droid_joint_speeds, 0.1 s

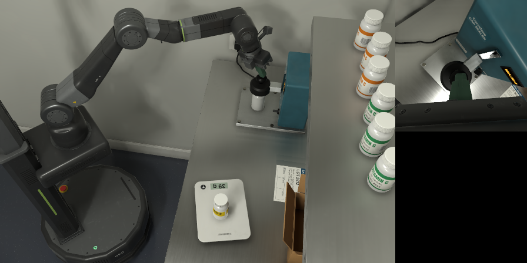R joints 22 54 32 -2 72 146, 741 -357 204, 32 -17 -93, 18 -96 23, 0. Torso joints 469. Camera -26 -1118 1278, 32 51 -80, 83 -56 -3

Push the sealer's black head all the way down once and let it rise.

[0.00, 0.03, 0.07, 0.00, -0.10, 0.01, 1.00, -0.001]
